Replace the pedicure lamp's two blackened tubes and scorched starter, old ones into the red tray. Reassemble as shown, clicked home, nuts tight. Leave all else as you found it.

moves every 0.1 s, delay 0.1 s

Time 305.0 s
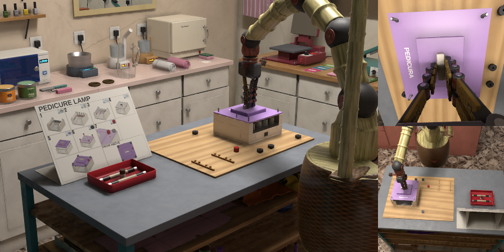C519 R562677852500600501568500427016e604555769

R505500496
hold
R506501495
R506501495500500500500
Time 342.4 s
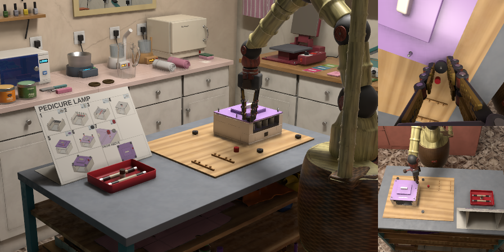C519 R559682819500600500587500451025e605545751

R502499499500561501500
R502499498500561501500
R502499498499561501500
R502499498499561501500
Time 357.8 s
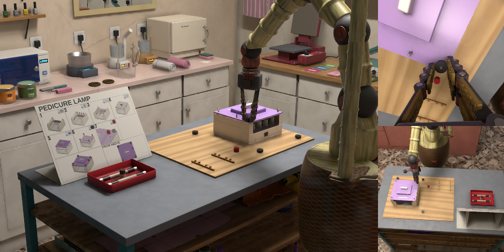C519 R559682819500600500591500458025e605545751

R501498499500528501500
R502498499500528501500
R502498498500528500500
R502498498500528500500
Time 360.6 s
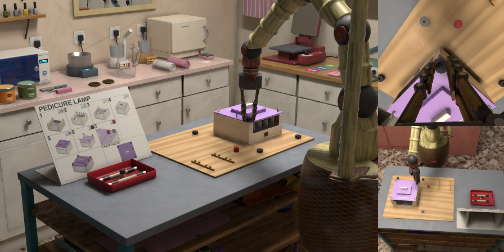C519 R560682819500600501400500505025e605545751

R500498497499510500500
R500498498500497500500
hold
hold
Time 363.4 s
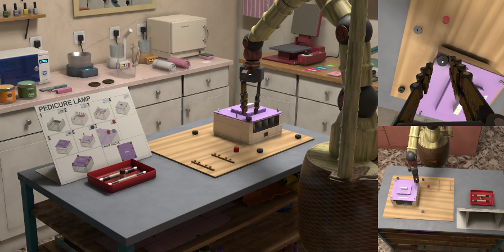C519 R563672820500600500406500534035e609541747

R552489518500466499500
R561501521500460499500
R562509521500458499500
R561518520500457499500
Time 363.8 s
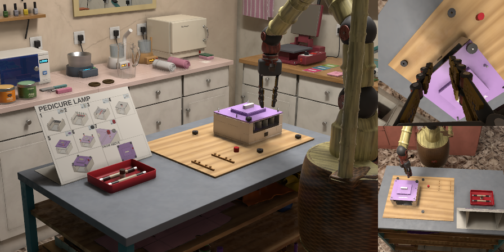C519 R583670827499600500400499490035e616539748

R558525519501457498500
R554533518501457498500
R548539515501458498500
R538543512501461499500
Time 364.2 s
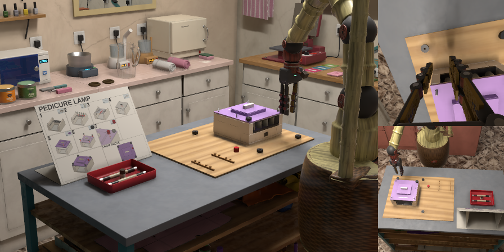C519 R608684836499600499429499430035e625545759

R527544508501466499500
R515538504501476499500
R507529501501486499500
R502516499
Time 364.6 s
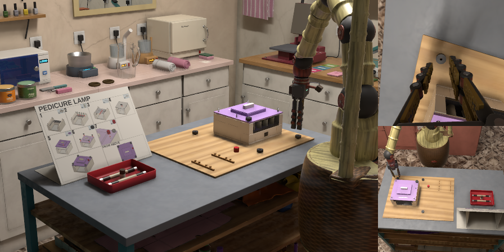C519 R615699839499600499458499409035e627553768

hold
hold
R500498499501500500500
hold
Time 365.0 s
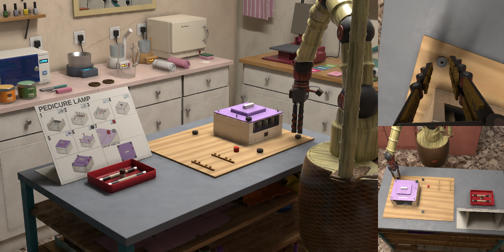C519 R616701839500600500459500409035e627554769

hold
R500506498
R501513497
R501516496
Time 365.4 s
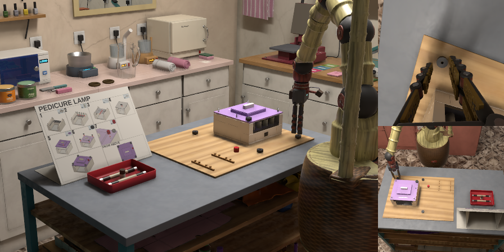C519 R615703839500600500459500409035e627554769

R500512498
R500507498
hold
hold
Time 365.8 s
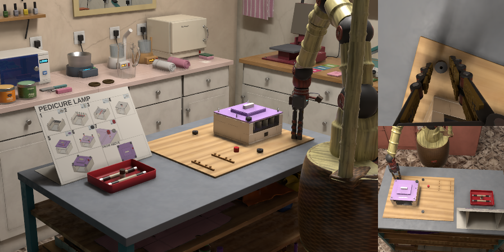C519 R616708838500600500459500409035e627557772

R500497499501500500483
R500498499
hold
hold
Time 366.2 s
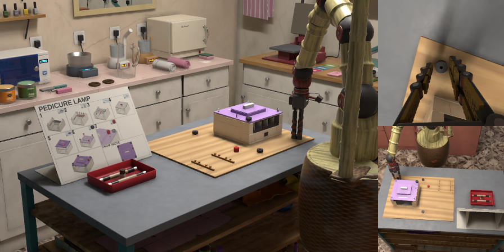C519 R616708838500600500459500409033e627557772

hold
hold
hold
hold
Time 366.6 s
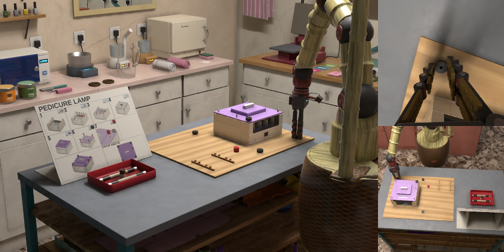C519 R616708838500600500459500409025e627557772

R500498499500500500504
hold
hold
hold
hold
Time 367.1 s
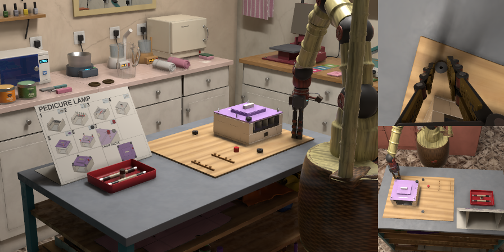C519 R616708839500600500459500409025e626557772

hold
R500486498
R500473498
R500459499
R500455498499498499500
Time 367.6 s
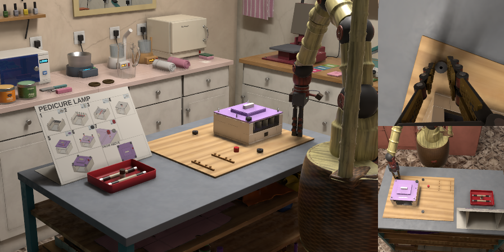C519 R615701839500600501459501409025e627552767

R495448503499487499500
R488445509499475499500
R476448519499464500500
R465456527499457500500
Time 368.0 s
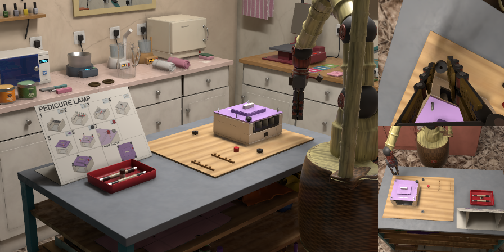C519 R612681841500600500481501402025e626545760

R457466535500454500500
R453474539500453500500
R450483540500453500500
R449488540501453500500
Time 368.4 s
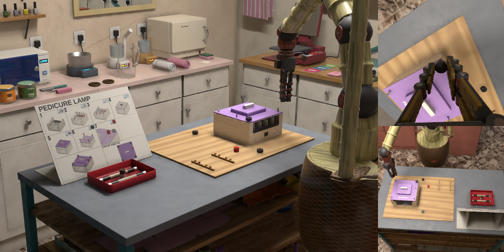C519 R595668856501600499543499410025e618550768

R449494540501453501500
R451498539501454501500
R455504535501459501500
R462508530501466501500
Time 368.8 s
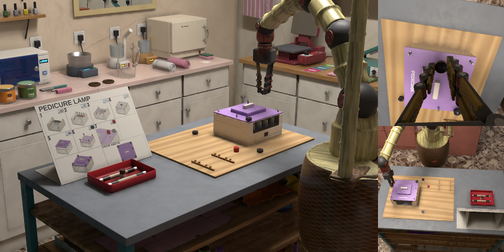C519 R575667872501600499589499454025e608563781

R473511521501478501500
R484511512502488501500
R493507504
hold
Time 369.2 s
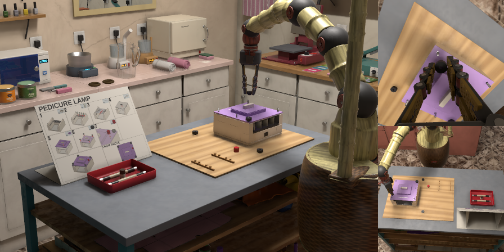C519 R565671881500600499598499480025e603571786

hold
R501504505
R501511510
R501513508
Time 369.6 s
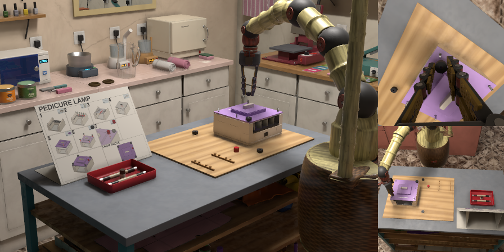C519 R565673882500600500598500481025e603574789

R501510502500500500500
R501506498
R501505497
R500503497
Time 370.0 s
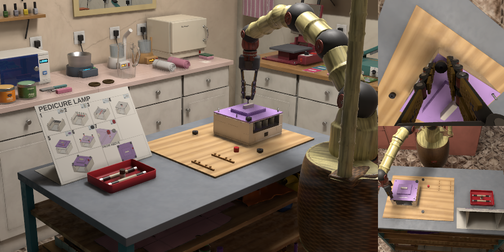C519 R565678884500600500598500481025e603576790

hold
hold
hold
hold
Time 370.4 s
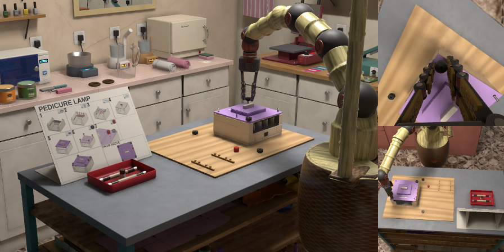C519 R565679884500600500598500481025e603576790

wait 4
R501502497
R501506497500502500500
R501505497500512500500
R501502498499525500500
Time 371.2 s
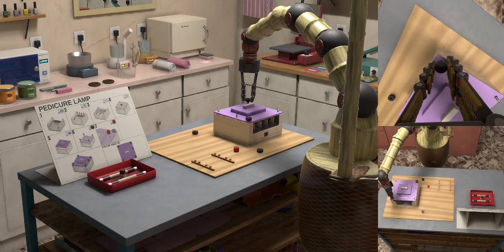C519 R565680884500600501598501479025e603576790

R501499497499541500500
R501499497499553500500
R501498497500560500500
R501498496500562500500
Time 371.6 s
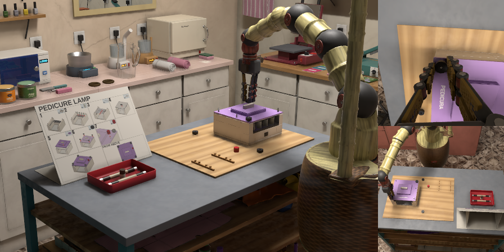C519 R565681884500600500560500420025e602577790

R501498496499562501500
R501498496499562501500
R501498496500562501500
R501498495499562500500
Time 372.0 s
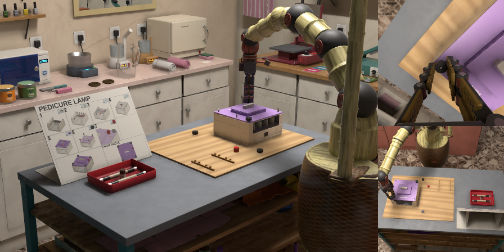C519 R565681884500600501479501402025e602577790

R501498495499561501500
R501498495499561501500
R501498495499562501500
R500498495499562501500
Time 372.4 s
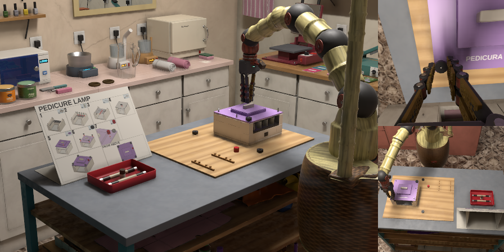C519 R565681884500600501418501443025e603576790

R500498495499562501500
R500498495498562501500
R500498495498562501500
R499498495499561502500
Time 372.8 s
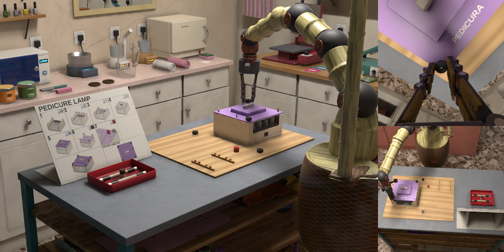C519 R565681884501600500403501525025e602577790

R499498495500561501500
R499498496499562501500
R499498496499562501500
R499498496500562502500
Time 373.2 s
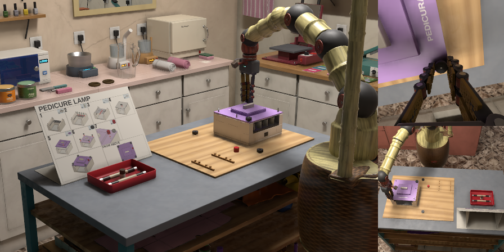C519 R565681884501600500456500590025e602577790

R499498496500562501500
R499498497500560501500
R499498497500549501500
R499498497500536501510
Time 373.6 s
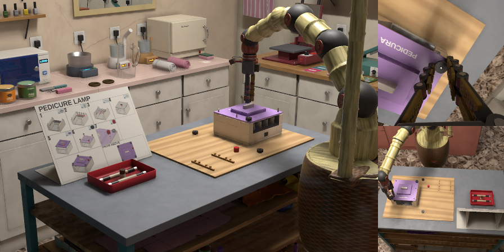C519 R565681884501600500543499590025e602577790

R500497497500521501500
hold
hold
hold
